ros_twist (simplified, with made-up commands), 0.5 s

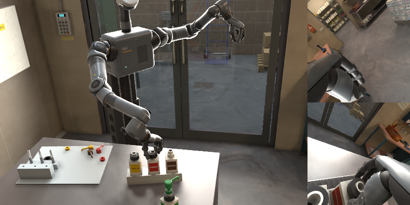R 633 -257 1028, -1 0 -100, -20 98 0, 48, tips 17 14 124, 26 79 125, 6 79 125, -13 40 67. L 427 538 1379, 0 0 -100, -90 -44 0, 5, tips 17 -36 124, 24 -57 125, 6 -57 125, -13 -40 67. Base. Camera 1710 -928 1906, -76 49 -43, 57 82 -7

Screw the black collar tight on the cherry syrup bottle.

right_twist: {linear: {x: 0.000, y: 0.002, z: 0.001}, angular: {x: 0.00, y: 0.00, z: -0.39}}
right_gripper: {position: 0.025}
right_thumb: {thumb_x: 0.000, thumb_y: 0.007, thumb_z: -0.002}
right_index: {index_x: -0.001, index_y: -0.004, index_z: -0.002}
right_middle: {middle_x: 0.000, middle_y: -0.006, middle_z: -0.002}
right_ring: {ring_x: 0.000, ring_y: 0.000, ring_z: 0.000}
left_twist: {linear: {x: 0.000, y: 0.000, z: 0.000}, angular: {x: 0.00, y: 0.00, z: 0.00}}
left_gripper: {position: 0.005}
left_thumb: {thumb_x: 0.000, thumb_y: 0.000, thumb_z: 0.000}
left_index: {index_x: 0.000, index_y: 0.000, index_z: 0.000}
left_middle: {middle_x: 0.000, middle_y: 0.000, middle_z: 0.000}
left_ring: {ring_x: 0.000, ring_y: 0.000, ring_z: 0.000}
cmd_vel: {linear: {x: 0.000, y: 0.000}, angular: {z: 0.000}}
